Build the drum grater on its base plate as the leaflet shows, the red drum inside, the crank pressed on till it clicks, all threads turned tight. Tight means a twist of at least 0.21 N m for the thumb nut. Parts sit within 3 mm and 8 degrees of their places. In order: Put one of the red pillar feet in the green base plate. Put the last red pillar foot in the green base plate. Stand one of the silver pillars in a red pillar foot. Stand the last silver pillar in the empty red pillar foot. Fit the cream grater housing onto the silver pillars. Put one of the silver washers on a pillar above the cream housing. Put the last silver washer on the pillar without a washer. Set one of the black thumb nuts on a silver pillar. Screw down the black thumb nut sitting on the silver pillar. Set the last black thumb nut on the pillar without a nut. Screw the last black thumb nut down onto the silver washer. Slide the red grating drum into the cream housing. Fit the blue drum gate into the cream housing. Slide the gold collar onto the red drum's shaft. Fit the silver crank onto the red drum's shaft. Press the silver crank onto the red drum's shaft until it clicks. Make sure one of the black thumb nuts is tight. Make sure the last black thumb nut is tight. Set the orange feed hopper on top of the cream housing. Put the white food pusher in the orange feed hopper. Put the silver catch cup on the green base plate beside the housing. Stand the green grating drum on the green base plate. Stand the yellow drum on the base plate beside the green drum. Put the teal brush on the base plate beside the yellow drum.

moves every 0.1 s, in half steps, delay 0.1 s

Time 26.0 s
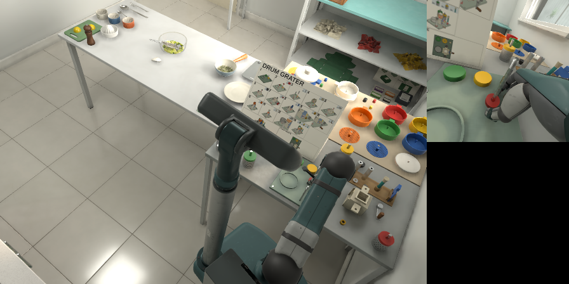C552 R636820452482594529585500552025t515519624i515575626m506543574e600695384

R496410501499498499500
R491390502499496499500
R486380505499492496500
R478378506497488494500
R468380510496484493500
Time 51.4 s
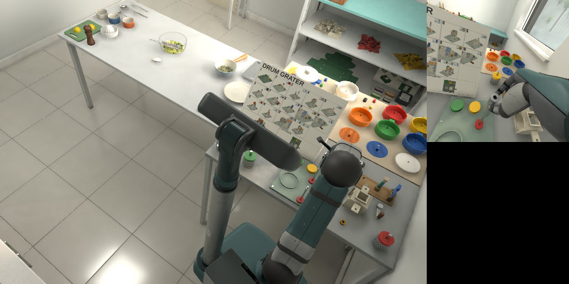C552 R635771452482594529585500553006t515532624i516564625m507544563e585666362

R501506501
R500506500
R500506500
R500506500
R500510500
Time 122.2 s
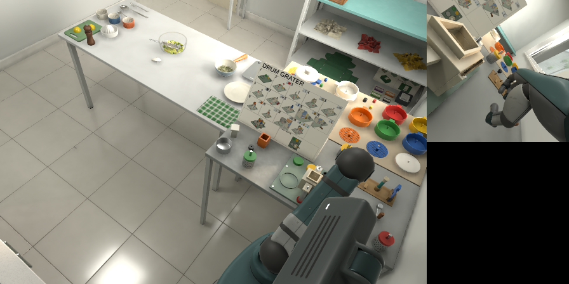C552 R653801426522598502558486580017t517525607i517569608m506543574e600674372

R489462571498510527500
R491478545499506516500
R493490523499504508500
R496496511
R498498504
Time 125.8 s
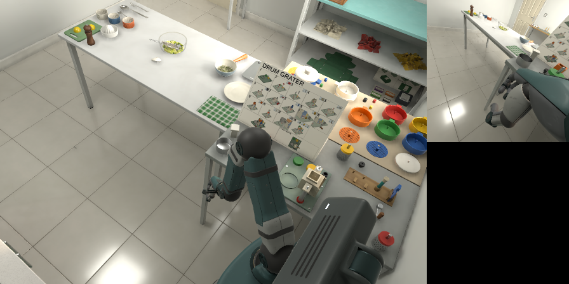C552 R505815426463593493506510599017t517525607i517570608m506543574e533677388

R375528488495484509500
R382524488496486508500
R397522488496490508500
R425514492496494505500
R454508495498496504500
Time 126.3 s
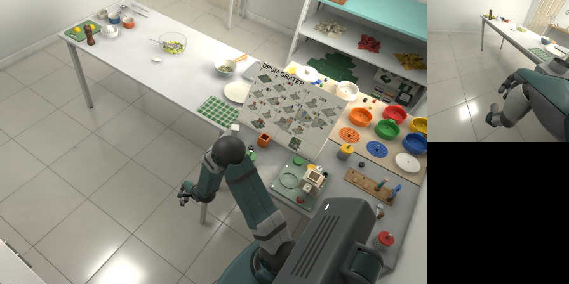C552 R476821422459590485494514599017t517525607i517570608m506543574e516685387

R475504497
R486502498
hold
R497500500500500500500
hold
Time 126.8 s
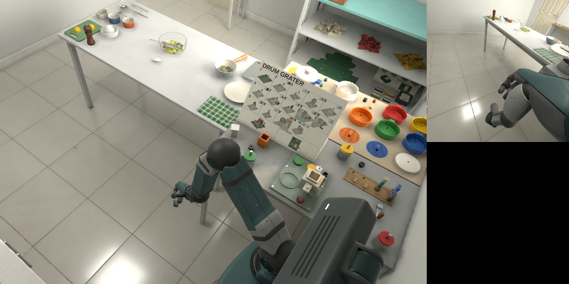C552 R471822422458589483492515599017t517525607i517570608m506543574e512687386

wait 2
R501526502498504501500
R501558504496510505500
R501594507492518509500
R501616512491522512500
R501628512491522512500
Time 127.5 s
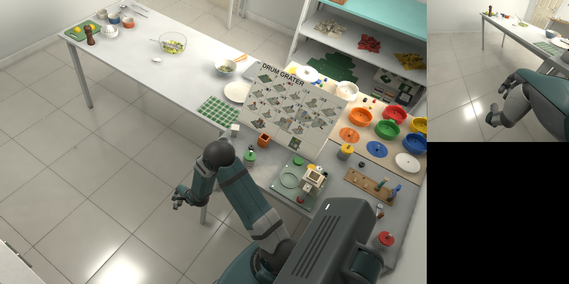C552 R471833423453587484498518598017t517525607i517570608m506543574e509697391

R503630513491522512500
R504632512490524513500
R504630512490524513500
R504630512490524513500
R504630512491524515500
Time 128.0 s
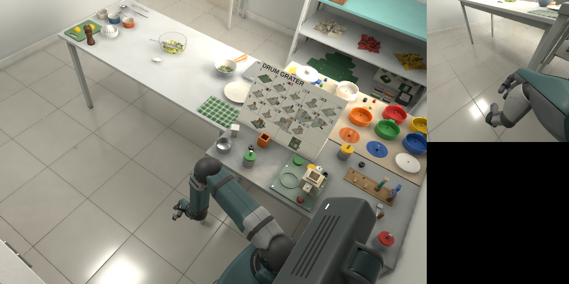C552 R470867425441580487516528595017t517525607i517570608m506543574e504731398

R505632514493524513500
R505628514491522512500
R504620512491520512500
R506608511493520510500
R505578509493514508500
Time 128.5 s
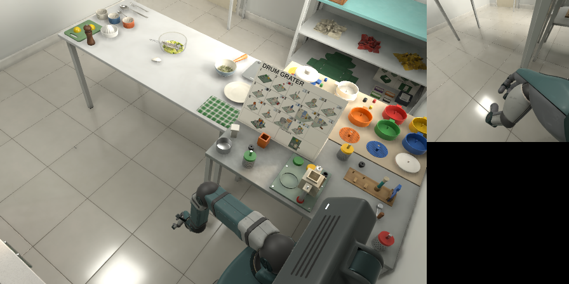C552 R470900428431572493530538587017t517525607i517570608m506543574e508766395

R503546508496508505500
R503522508500504503500
R505512504
R502504503
hold
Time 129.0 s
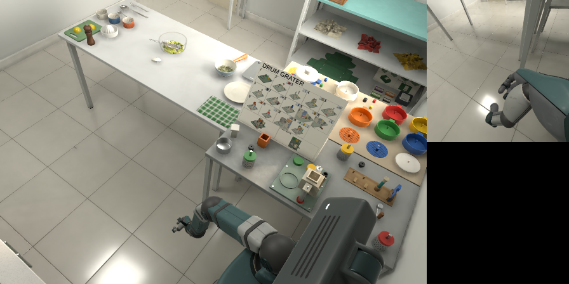C552 R470912429427568496535542584017t517525607i517570608m506543574e512780390

hold
hold
hold
B503500502
B513500506
B527500514
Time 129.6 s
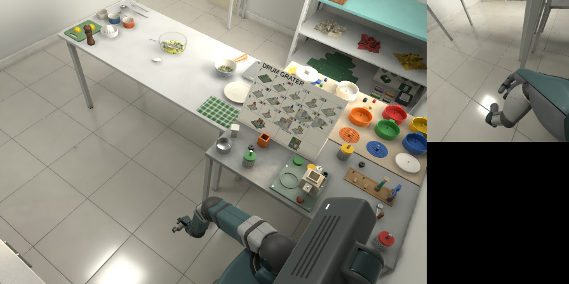C552 R469912430427568496535542584017t517525607i517570608m506543574e512780390

B541501521
B551501527
R499500498 B559502530
B563502531
B564502532
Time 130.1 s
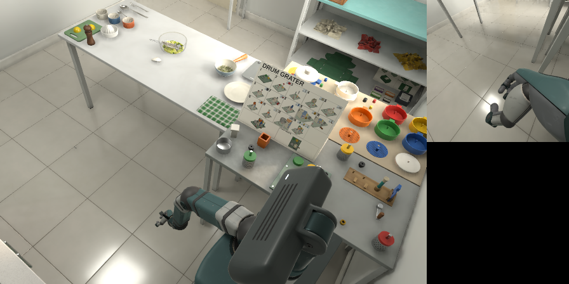C552 R443912437428568490527542587017t517525607i517569608m506543574e492780400

B560502529
B554501527
B544501521
B532501516
B517500510
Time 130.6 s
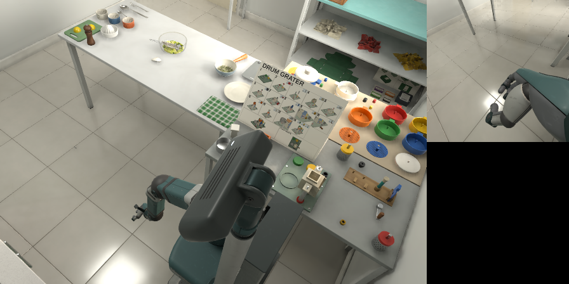C552 R412912444429569483519542589017t517525607i517569608m506543574e462780412

R503498501 B506500502
B504500500
B508500500
B514500500
B518500500
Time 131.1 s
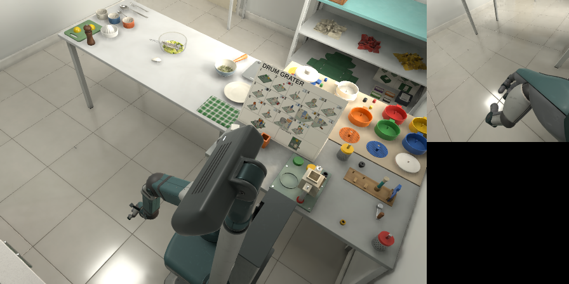C552 R407912446429568482518542589017t517525607i517570608m506543574e457780415

B523500500
B528500500
B532500500
B536500500
B540500500
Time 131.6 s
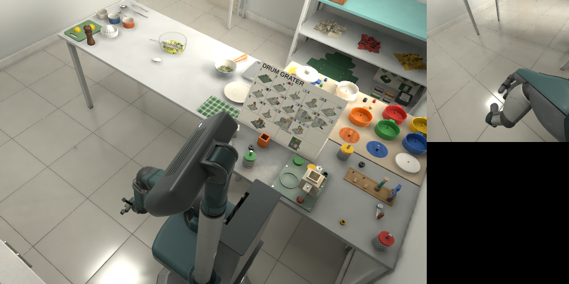C552 R396912454429568482518542589017t517525607i517570608m506543574e446780422

B545500500
B549500500
B552500500
B555500501
B559500501
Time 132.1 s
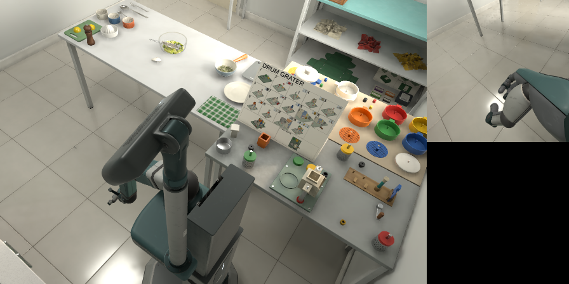C552 R375912468429568482518542589017t517525607i517570608m506543574e427780435

B562500501
B565500500
B567500500
B570500500
B572500500
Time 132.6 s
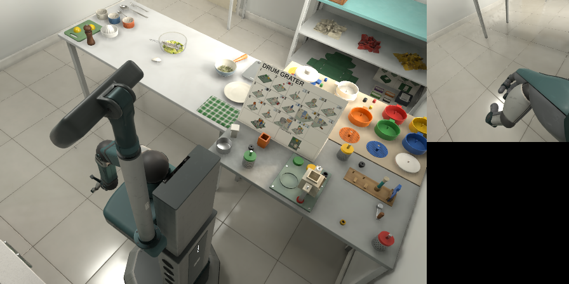C552 R348912487429568482518542589017t517525607i517570608m506543574e400780454

B574500501
B575500501
B576500501
B578500500
B578500500
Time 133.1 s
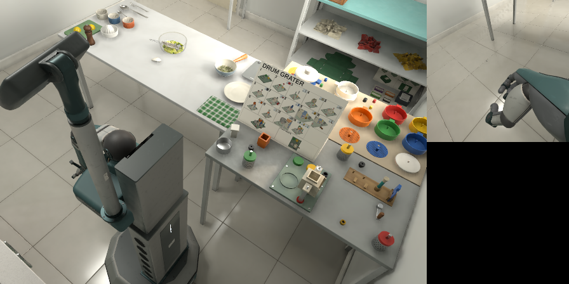C552 R315912509429568482518542589017t517525607i517570608m506543574e368780476

B579500500
B579500501
B579500501
B578500501
B577500500
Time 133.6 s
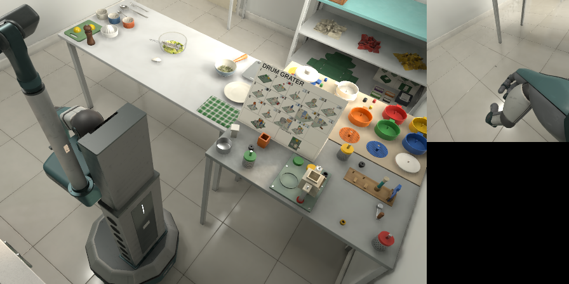C552 R281912532429569482517542589017t517525607i517570608m506543574e334780499

B576500500
B575500500
B574500501
B572500501
B569500501
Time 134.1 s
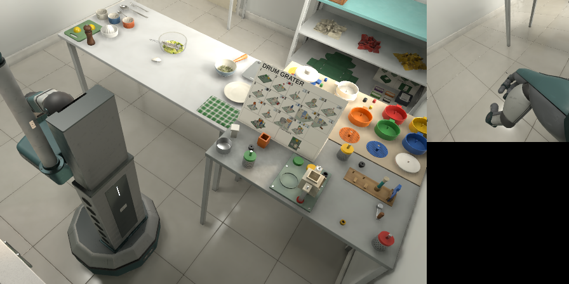C552 R249912554430569482517542589017t517525607i517570608m506543574e301780522

B567500500
B564500500
B562500500
B559500501
B555500501
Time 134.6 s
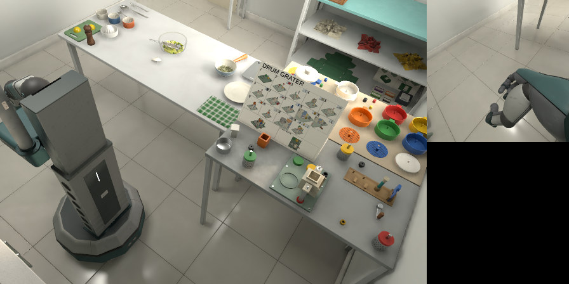C552 R221912573430569482517542589017t517525607i517570608m506543574e273780541

B551500500
B548500500
B545500500
B540500500
B536500500
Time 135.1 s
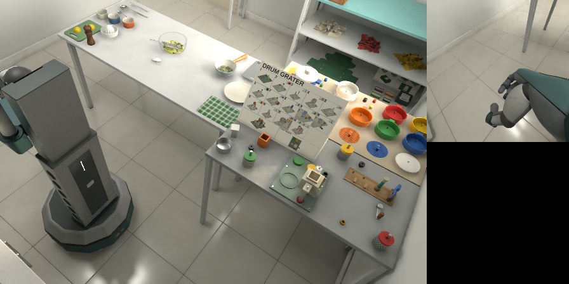C552 R199912588430569481517542589017t517525607i517570608m506543574e251780556

B531500500
B527500501
B522500500
B518500500
B513500500
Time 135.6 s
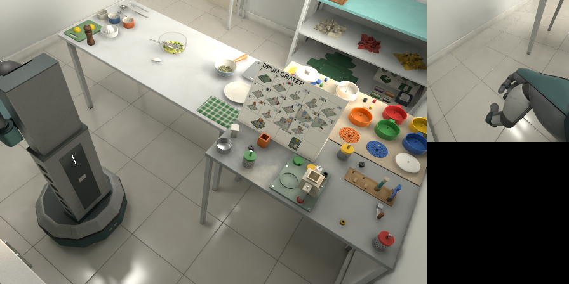C552 R187912596430569481517542589017t517525607i517570608m506543574e238780565

B509500500
hold
hold
hold
hold
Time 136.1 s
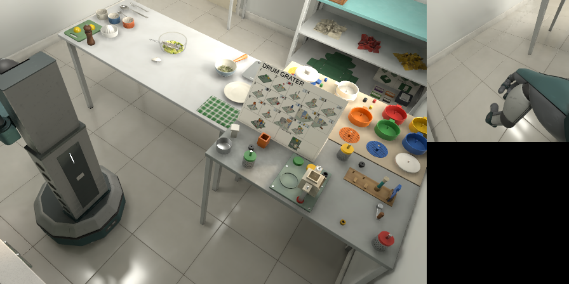C552 R185912597430568481517542589017t517525607i517570608m506543574e234780567

hold
R518488518506496495500
R538474537513490489500
R559460558518486482500
R574452571522482476500
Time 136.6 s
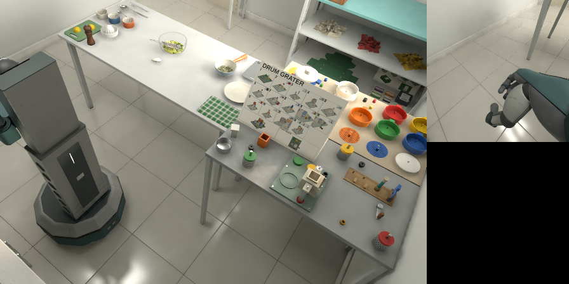C552 R190909602434573483515536592017t517525607i517569608m506543574e235777571

R583446580523480473500
R584444582522478472500
R585444583522478472500
R585446583521478470500
R584446582518476469500
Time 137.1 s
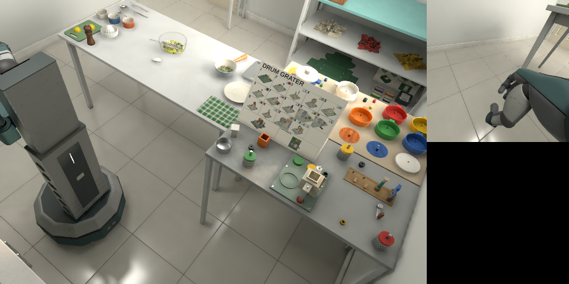C552 R212895623456589489503514599017t517525607i517570608m506543574e244760588

R585446583517476467500
R585446583516474468500
R586448581515474466500
R581450576511474468500
R571456568510476471500
